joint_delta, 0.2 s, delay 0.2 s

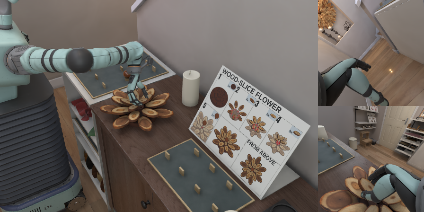R joints 112 90 -111 100 -141 127 -22, 465 -515 921, 33 -45 -83, -93 -31 -20, 25, tips 13 18 104, 18 56 105, 3 57 105. L joints -53 31 54 134 101 -68 -4, 178 491 809, 0 0 -100, -100 0 0, 81, tips 13 10 103, 18 -89 104, 3 -90 105. Torso joints 162. Base. Camera -70 -1558 1816, 40 68 -62, 86 -52 -1

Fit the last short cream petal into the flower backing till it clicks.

R477490504497504482521485t503528490i499482493m500490496 L500500500500500500499500t500500500 B500500500
